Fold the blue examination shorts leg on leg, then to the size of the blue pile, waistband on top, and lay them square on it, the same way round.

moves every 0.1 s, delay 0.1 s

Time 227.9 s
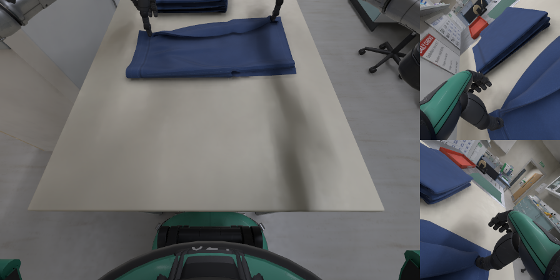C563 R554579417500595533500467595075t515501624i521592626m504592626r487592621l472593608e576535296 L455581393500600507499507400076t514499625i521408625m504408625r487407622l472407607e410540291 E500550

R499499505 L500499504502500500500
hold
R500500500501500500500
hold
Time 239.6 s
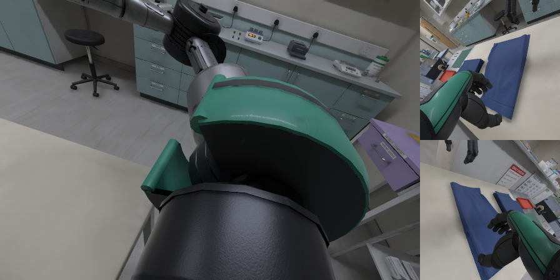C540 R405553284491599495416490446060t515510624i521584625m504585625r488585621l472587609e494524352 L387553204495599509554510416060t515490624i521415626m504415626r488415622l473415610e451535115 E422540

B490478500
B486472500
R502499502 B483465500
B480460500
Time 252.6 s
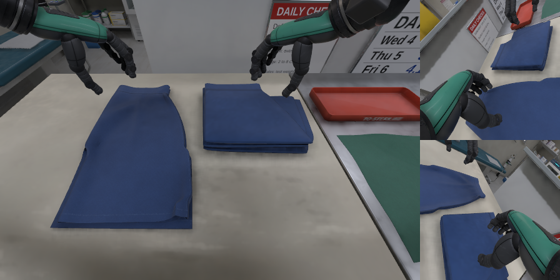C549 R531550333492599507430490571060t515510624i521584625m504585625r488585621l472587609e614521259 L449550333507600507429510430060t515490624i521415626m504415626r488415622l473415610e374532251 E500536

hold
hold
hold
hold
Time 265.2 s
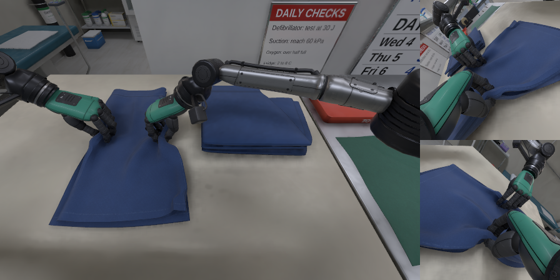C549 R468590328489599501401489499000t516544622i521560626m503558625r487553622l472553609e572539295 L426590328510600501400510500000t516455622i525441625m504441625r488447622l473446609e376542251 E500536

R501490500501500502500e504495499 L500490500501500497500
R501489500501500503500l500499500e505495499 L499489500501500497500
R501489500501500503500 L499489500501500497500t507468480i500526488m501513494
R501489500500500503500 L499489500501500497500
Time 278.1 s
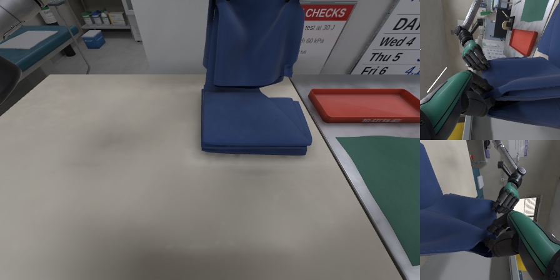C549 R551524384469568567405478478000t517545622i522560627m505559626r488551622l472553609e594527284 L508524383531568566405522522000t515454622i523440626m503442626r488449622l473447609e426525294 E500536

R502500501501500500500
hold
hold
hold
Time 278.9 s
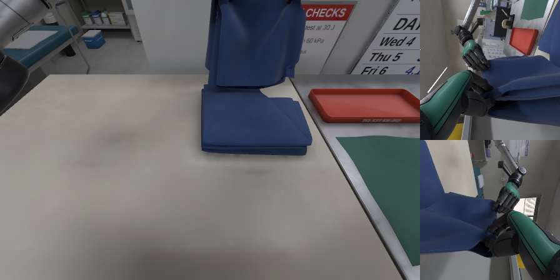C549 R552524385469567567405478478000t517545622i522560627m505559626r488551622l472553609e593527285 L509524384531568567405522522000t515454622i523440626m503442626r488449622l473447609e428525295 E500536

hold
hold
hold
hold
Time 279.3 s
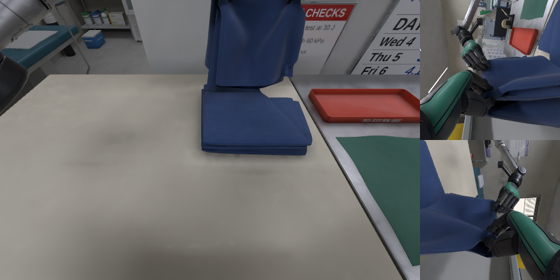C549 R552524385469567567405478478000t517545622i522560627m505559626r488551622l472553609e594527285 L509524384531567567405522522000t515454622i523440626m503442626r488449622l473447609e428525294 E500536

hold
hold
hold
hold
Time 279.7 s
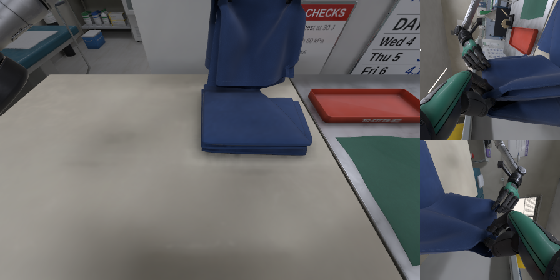C549 R552524385469567567405478478000t517545622i522560627m505559626r488551622l472553609e594527285 L509524384531567567405522522000t515454622i523440626m503442626r488449622l473447609e428525294 E500536

hold
hold
hold
hold
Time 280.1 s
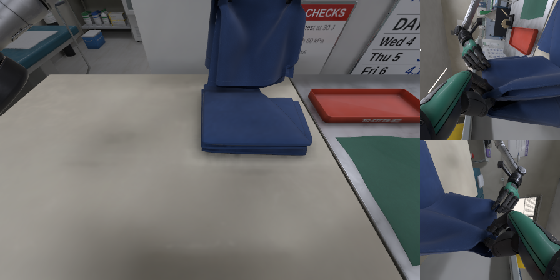C549 R552524385469567567405478478000t517545622i522560627m505559626r488551622l472553609e594527285 L509524384531567567405522522000t515454622i523440626m503442626r488449622l473447609e428525294 E500536

hold
hold
hold
hold
hold
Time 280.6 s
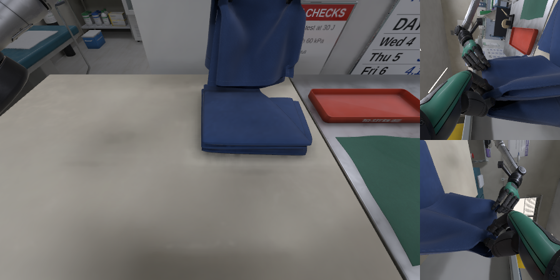C549 R552524385469567567405478478000t517545622i522560627m505559626r488551622l472553609e594527285 L509524384531567567405522522000t515454622i523440626m503442626r488449622l473447609e428525294 E500536

hold
hold
R500501503502500500500 L500501503502500500500
R500503507504500500500 L500503507504500500500
R500505508504500500500 L500505508504500500500
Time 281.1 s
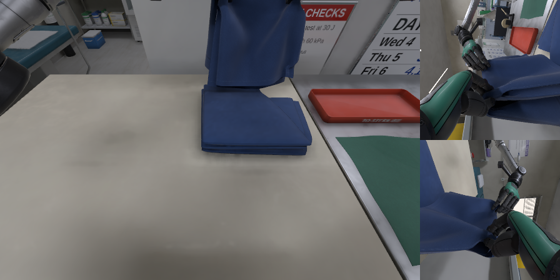C549 R552525386469566568405479478000t517545622i522560627m505559626r488551622l472553609e593527285 L509525385531566569405522522000t515454622i523440626m503442626r488449622l473447609e428525295 E500536

R500506506504500500500 L500505506504500500500
R500505504504500500500 L500505504504499500500
R501505503503500501500 L500505503
R501505502502500501500 L500505502502500500500
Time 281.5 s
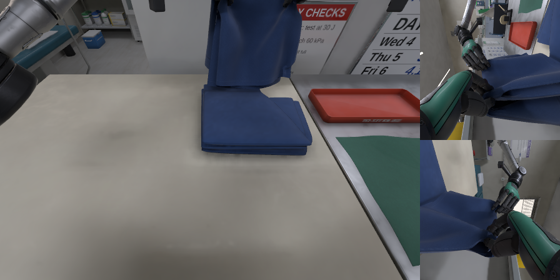C549 R552527388469562572405480476000t517545622i522560627m505559626r488551622l472553609e593529286 L509527388531562572405520523000t515454622i523440626m503442626r488449622l473447609e429527295 E500536

R500507501502500500500 L500506501
R500506499 L500507499e495501499
R500507497 L500507497
R499507494 L499507495501500500500
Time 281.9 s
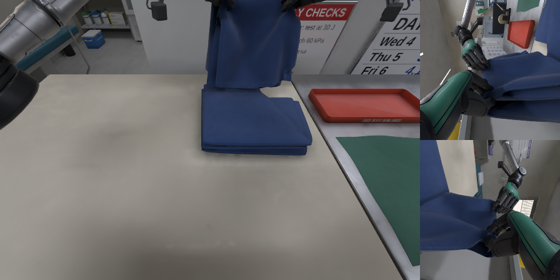C549 R552530389469561573405480476000t517545622i522560627m505559626r488551622l472553609e593531285 L509530389531561573405520523000t515454622i523440626m503442626r488449622l473447609e428529295 E500536

R500508493 L500508493
R500508493 L500508493
R500507492e510503493 L500507492
R500505492 L500506491
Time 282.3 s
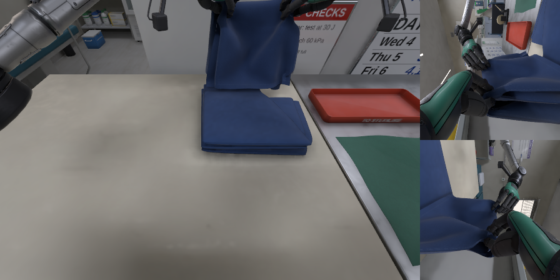C549 R552534387469561573405481476000t517545622i522560627m505559626r488551622l472553609e597534283 L509534386531561573405520523000t515454622i523440626m503442626r488449622l473447609e424531294 E500536

R500504491 L500505491
R500505490499500500500 L500504490499500500500
R500503489 L500503489
R500502488499500500500 L500503488499500500500
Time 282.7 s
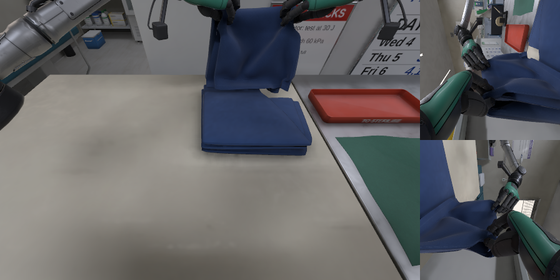C549 R552536383469561573405480476000t517545622i522560627m505559626r488551622l472553609e601536280 L509536383531561573405520523000t515454622i523440626m503442626r488449622l473447609e421533293 E500536

R500503487498500500500 L500503488499500500500
R500503487 L500502488498500500500
R500502488499499501500 L500502488
R500502488499499501500 L500503488
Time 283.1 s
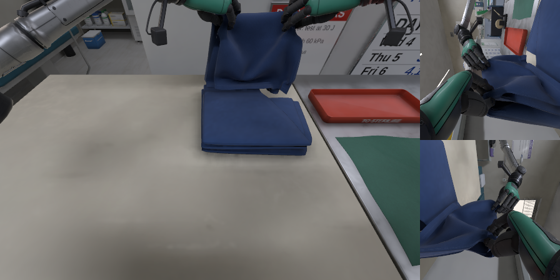C549 R552538378469563572405480477000t517545622i522560627m505559626r488551622l472553609e605537276 L509538378531563572405521523000t515454622i523440626m503442626r488449622l473447609e417533292 E500536

R500503488 L500504488499501500500
R500504489499500500500 L500504489
R500504489498500500500 L500504489498500500500
R500505490 L500505489498500500500
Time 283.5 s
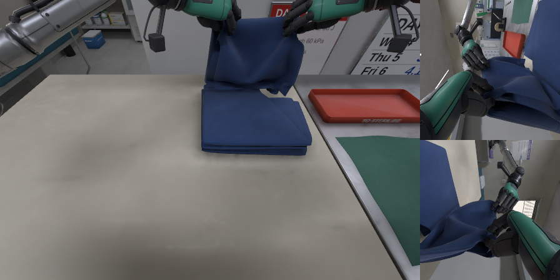C549 R552539374469564570405479477000t517545622i522560627m505559626r488551622l472553609e608539273 L509539373531564571405521523000t515454622i523440626m503442626r488449622l473447609e414534290 E500536

R500505490499500500500 L500505490
R500505490498499500500 L500505490499500500500
R501505490 L500505490498500500500
R500506490499499501500 L500506490498501500500e494499497
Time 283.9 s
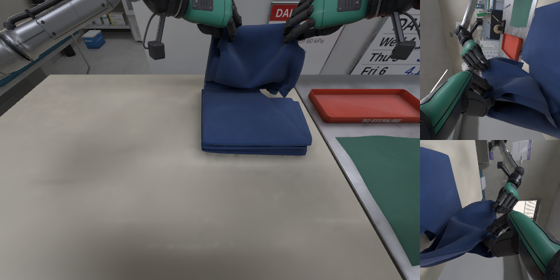C549 R552542370468565569405479477000t517545622i522560627m505559626r488551622l472553609e611540270 L509542369531565569405521522000t515454622i523440626m503442626r488449622l473447609e411535289 E500536

R500506490499500501500 L500507490
R500506490498500501500 L500506490499501499500
R500506491e505499494 L499506491498500499500
R500503494499499500500e504498495
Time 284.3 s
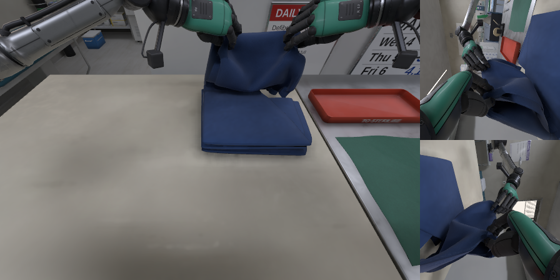C549 R552545366467566567405477477000t517545622i522560627m505559626r488551622l472553609e613541267 L509545365532566567405523523000t515454622i523440626m503442626r488449622l473447609e408535288 E500536

L500501497
hold
hold
hold
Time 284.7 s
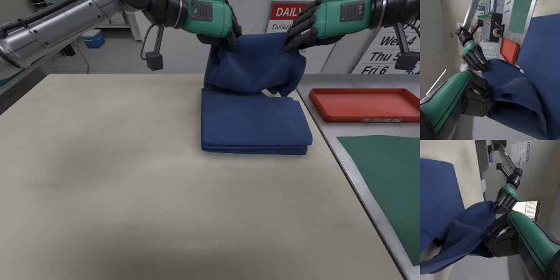C549 R552545364467567567406477476000t517545622i522560627m505559626r488551622l472553609e614540265 L509545364532567567405523522000t515454622i523440626m503442626r488449622l473447609e407536287 E500536

hold
L500499500
hold
R500501497 L500500497
R500502492499500501500 L500502491500501500500
R501503488 L500503488
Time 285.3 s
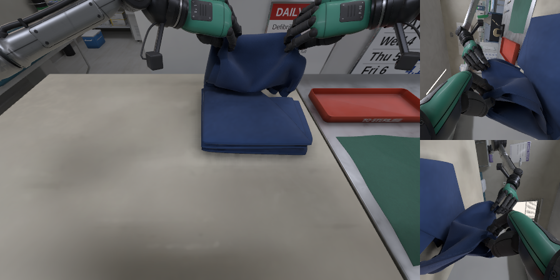C549 R552545364467567567406477476000t517545622i522560627m505559626r488551622l472553609e614540265 L509545364532567567405523522000t515454622i523440626m503442626r488449622l473447609e407536287 E500536

R501503487 L500503487499500499500
R500504487499499500500 L500504487498500499500
R499504487 L500505487
R500504487498499501500 L500505487499501500500
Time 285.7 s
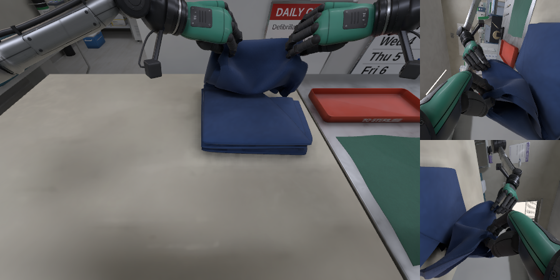C549 R552547359466568566406476476000t517545622i522560627m505559626r488551622l472553609e617541261 L509547359533568566406524523000t515454622i523440626m503442626r488449622l473447609e404537286 E500536

R501505487 L500505487499501499500
R501506488 L500505488499501499500e493499495
R500505488499499501500 L500505488
R500505488498499501500 L500505488498501500500
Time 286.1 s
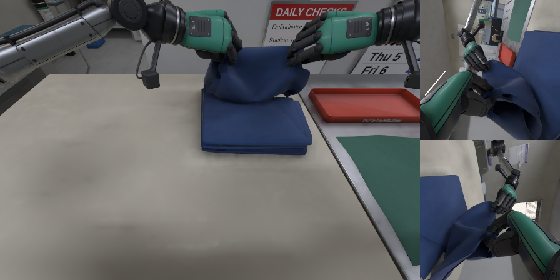C549 R552549354465568564406475476000t517545622i522560627m505559626r488551622l472553609e619541257 L509550354534568564406525523000t515454622i523440626m503442626r488449622l473447609e402537284 E500536

R500506488 L499507489
R500506489498500501500 L500506489498501499500
R500506489498499501500 L500506488
R500506489 L500506488499501499500
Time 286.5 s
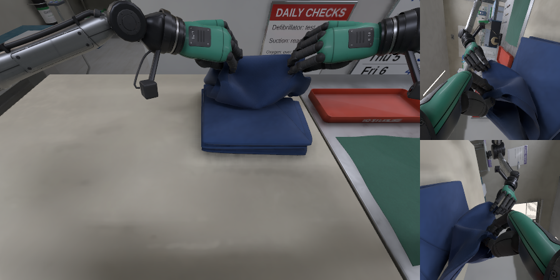C549 R552552350464569562407473476000t517545622i522560627m505559626r488551622l472553609e621541253 L509552349535570562406526524000t515454622i523440626m503442626r488449622l473447609e399538282 E500536

R500506488499499501500 L500507489499501499500
R500507488498499501500 L500507489498501499500
R501507489498499501500 L500507489498501499500
R500508490498499501500 L500507489498500499500
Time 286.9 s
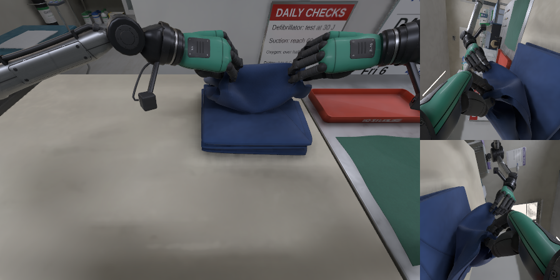C549 R552555345463570560407472475000t517545622i522560627m505559626r488551622l472553609e622541249 L509556345537570561407528524000t515454622i523440626m503442626r488449622l473447609e397540280 E500536

R500508490498499501500 L500508489498500499500
R500508489498499501500 L500508489498501499500
R500508489498499502500 L499509490
R500508490 L499509490499501499500
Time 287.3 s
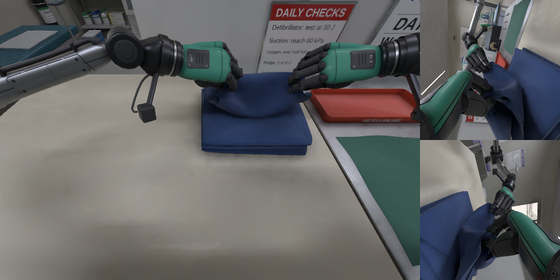C549 R552559341461571558408470475000t517545622i522560627m505559626r488551622l472553609e623541246 L509559340539571558408530524000t515453622i523440626m503442626r488449622l473447609e395541278 E500536

R500509490498499501500 L500509490498501498500
R501509490498499501500 L500509490498501498500
R501510490498499502500 L500510490498501499500
R500507492 L500508492498501499500
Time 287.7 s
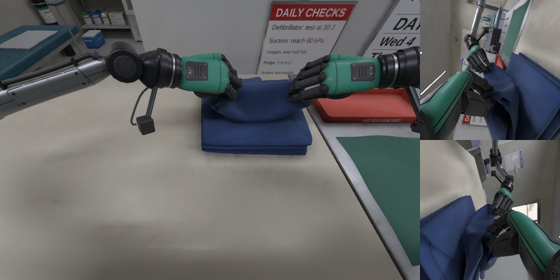C549 R552563337459572556409468475000t517545622i522560627m505559626r488551622l472553609e625540242 L509563336541572556409533525000t515453622i523440626m503442626r488449622l473447609e394543277 E500536

R500503496
L500500499
R500500499
hold
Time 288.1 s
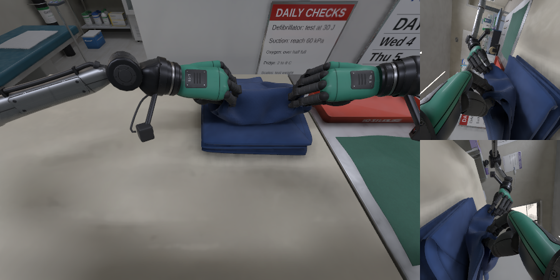C549 R552565335458572555409466474000t517545622i522560627m505559626r488551622l472553609e625540241 L509565334542572555409534525000t515453622i523440626m503442626r488449622l473447609e393544276 E500536

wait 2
R500502496499499500500 L500503495
R500506492498499500500 L500506492499500500500
R500508490497500501500 L499508490497501500500e497499497
R500507491 L499507490
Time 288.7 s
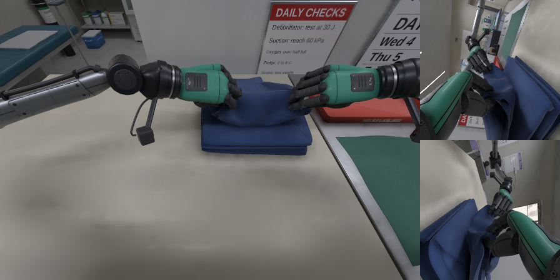C549 R552566333457573553410466474000t517545622i522560627m505559626r488551622l472553609e625540240 L509567333542573554409534525000t515453622i523440626m503442626r488449622l473447609e393545275 E500536

R500507492498500501500 L500506491498500499500
R500507492497499500500 L500507492497500499500
R500507492497499500500 L500507493497501499500
R500506493497499500500 L500507494497501500500
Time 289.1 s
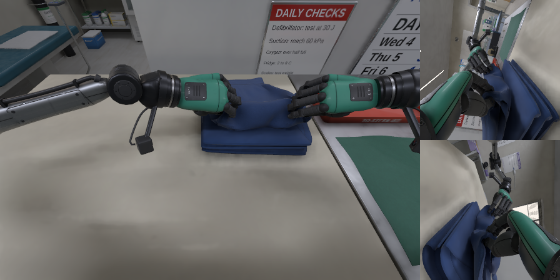C549 R552570330456574551410464475000t517545622i522560627m505559626r488551622l472553609e626539238 L509570329543574551410536524000t515453622i523440626m503442626r488449622l473447609e391545274 E500536

R500506494497500501500 L500506494497500500500
R501506494497500501500 L500506494497500499500
R500506495497500501500 L500506494498500499500
R500505495497499500500 L500505495497500500500
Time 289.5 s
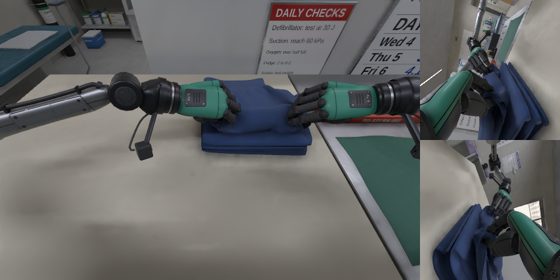C549 R552573327456576548410463476000t517545622i522560627m505559626r488551622l472553609e626539237 L509573327544576548410538523000t515453622i523440626m503442626r488449622l473447609e391547273 E500536

R500505495497499500500 L500505496497500500500
R500505496497500501500 L500505496497501499500
R500505497497500501500 L500505496497501499500
R500504497497500500500 L499505497497500500500
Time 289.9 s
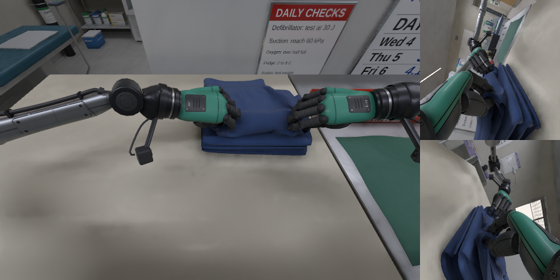C549 R552575325455578544411461477000t517545622i522560627m505559626r488551622l472553609e626539236 L509575325545578544411539522000t515453622i523440626m503442626r488449622l473447609e391548273 E500536

R500503498 L500503498498500500500
hold
L500501499
hold
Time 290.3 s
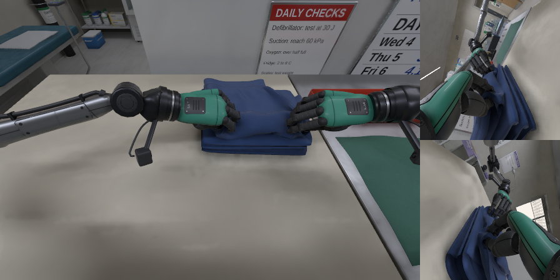C549 R552577325455579542411460479000t517545622i522560627m505559626r488551622l472553609e626539237 L509576324545578542411540521000t514453621i523440626m503442626r488449622l473447609e391548273 E500536

L500501499499500500500
R500500498497500500500 L500501499497500500500
R500501498495500500500 L499501498495500500500
R500501498494500500500 L499501497494500500500
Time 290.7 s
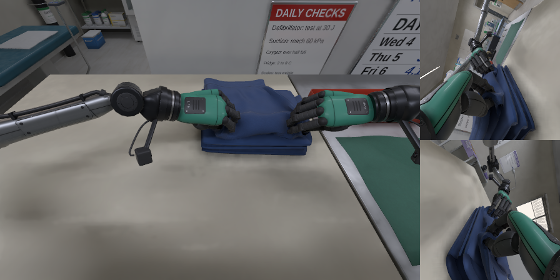C549 R552577324455580540411460480000t517545622i522560627m505559626r488551622l472553609e626539237 L509577324545579540411541520000t514453621i523440626m503442626r488449622l473447609e391549273 E500536

R500501498494500500500 L499501497494500500500
R500501497494500500500 L500501497494500500500
R501501497495500500500 L500501497495500500500
R501501498496500500500 L499501498496500500500
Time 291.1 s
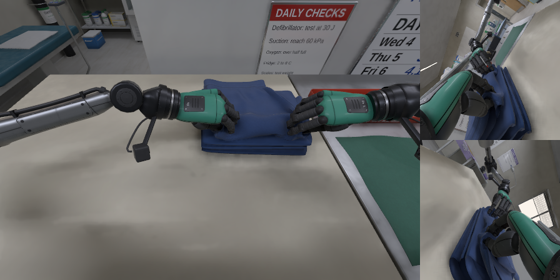C549 R552577323454583533411458483000t517545622i522560627m505559626r488551622l472553609e626540238 L509577323546582534411542517000t514453621i523440626m503441626r488449622l473447609e391549273 E500536

R501501499497500500500 L499501498497500500500
L499501499498500501500
R501500499t504533479 L499501499498500501500
R501500499t502525487i498477491m500488495r500500499l500501500 Lt505477488i497521492m502511495r500499500l500499500
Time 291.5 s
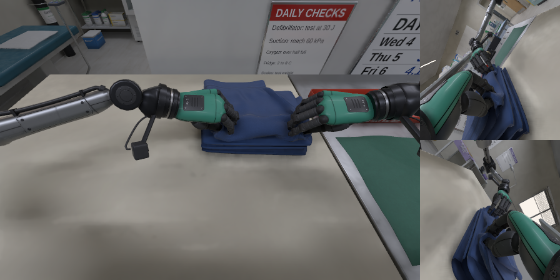C549 R553577323454584530411457485000t517545622i522560627m505559626r488551622l472553609e625540239 L508577323545584531411543515000t514453621i523440626m503441626r488449622l473447609e391549273 E500536

R501500499499500500500t500507497i499488496m499494497r500504499l500505500 L499501499t502495498i497510497m501506498r500496500l500496500
R502500499t498493502i498496499m499498499r500506499l500506500 Lt501508502i497503499m501502499r500494500l500494500
Rt498491502i497498499m499499499r500507500l500506500 L498500499499500500500t501511503i496501499m500501499r500494500l500494500
R502499500t498490501i498500498m500501499r500506500l500505500 Lt502511502i498500499m501500499r500495500l500495500
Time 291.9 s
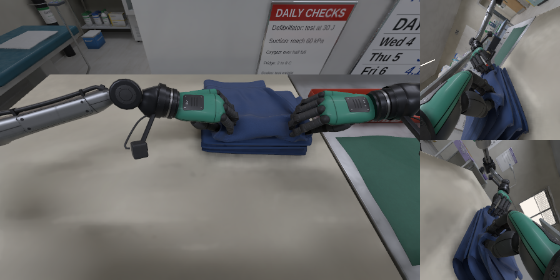C549 R553577323454584530411457485003t516540624i522559626m504558626r488555621l472557609e625540239 L508577323545584530411543515003t513459623i522441626m504442626r487444621l473442609e391549273 E500536

Rt499493501r500503500 L498499499t502508501i498500499
R502499500t500494501i499503499m500504500r500503500l500504500 L498499500t501507500i498498499m500496499r500496500l500496500
R502499500t500497500i500503500m500504500r500503500l500504500 L497499500t500502500i499499499
R502498500499500500500t501497500i500505501m500505501r500505500l500505500 L497499500t500503500i500496499m500493499r500495500l500495500
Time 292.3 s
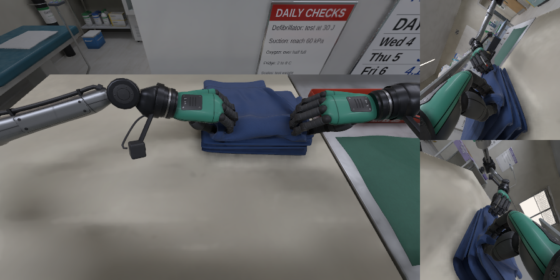C549 R554577323454584530411457485014t515532625i520560625m504561625r488561621l472562609e626540238 L507577322545584530411543515015t515469624i520439625m504440625r487439621l473438609e391549272 E500536

R502498500t500499499i501503500m500502500r500503500l500503500 L498499500t500502500i500496499
R502498500t500496500i500505500m500504500r500505500l500505500 L498498500t500506500i500493500m501492501r500495500l500495500
R502499500t500498500i500502500m500502500r500502500l500502500 L498498500499500500500t500504500m500494501
R503499500t500494500i500506500m500506500r500506500l500506500 L497498500t500505500i500493500m500492501r500494500l500494500
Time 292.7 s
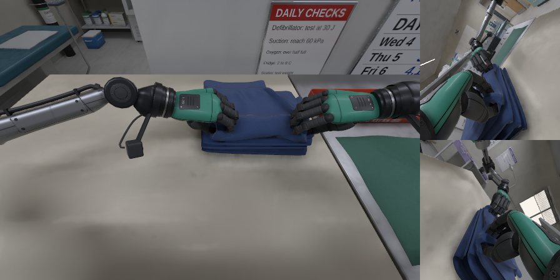C549 R555577323454584529411457485021t515529624i521565625m504565625r488566621l472568609e626540238 L506577322545584530411543514025t515473624i520433625m504432625r487434622l473432609e390549272 E500536

R503498500t500497500i500502500m500502500r500502500l500502500 L497498500i501496500m500495500
R503498500t500493500i500507500m500507500r500507500l500507500 L497498500t500505500i501496500r500494500l500494500
R503498500t500498500i500502500m500502500r500502500l500502500 L498498499i501499501
R503498500t500493500i500507500m500507500r500507500l500507500 L497498499t500506500i500496501m500497500r500494500l500494500
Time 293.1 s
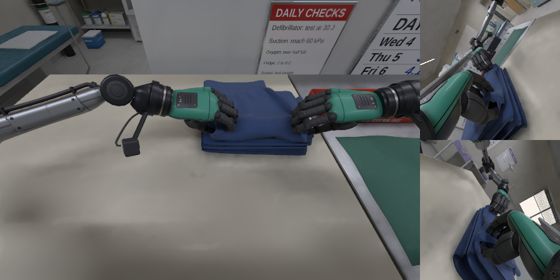C549 R556576323454584529411457485032t515524624i521570625m504570625r488571621l472573609e626540238 L505576323545584529411543514036t515477624i521427625m504426625r487428622l473426609e390549271 E500536

R503498500t500498500i500502500m500502500r500502500l500502500 L497498500t500504500i500498500m500499500r500497500l500497500
R503498499t500493500i500507500m500507500r500507500l500507500 L497498500t500507500i500495500m500495500r500494500l500494500
R503498499t500498500i500502500m500502500r500502500l500502500 L496498500t500502500i500499500m500499500r500499500l500498500
R503498500499499500500t500493500i500507500m500507500r500507500l500507500 L496498500t501506500i500494500m500494500r500494500l500494500
